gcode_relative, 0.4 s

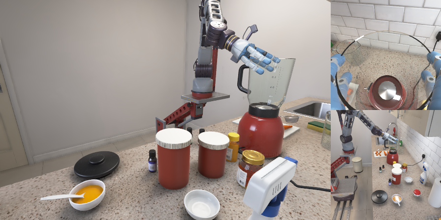R 851 -290 337, 83 23 -50, 26 -96 0, 126, tips 18 -75 145, 18 75 145, -18 71 147, -18 -71 147. Base. Camera 1187 -944 366, -81 51 -29, 53 85 -1

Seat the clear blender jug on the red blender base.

G91 G1 X0.2 Y0.9 Z-5.3
M100 (thumb) 0.0 -26.9 -6.5
M100 (index) 0.0 39.6 -6.3
M100 (middle) 0.0 44.4 -3.2
M100 (ring) 0.0 -47.9 -3.6
